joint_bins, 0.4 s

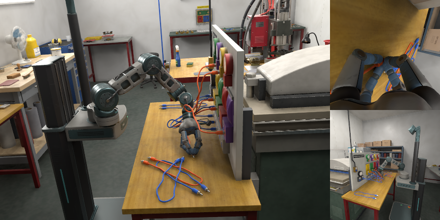R joints 63 -91 56 95 55 35 126, 529 -208 825, 6 -72 -69, -66 -55 51, 5, tips 0 -21 153, 10 0 158, 0 4 157, -16 0 153. Torso joints 583. Base. Camera 522 -1462 1522, -8 93 -36, 100 6 -7

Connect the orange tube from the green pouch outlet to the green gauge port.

146 102 86 151 132 138 111 0 128 121 133 136 128 140 128 136 141 118 127 138 128 128 128 128
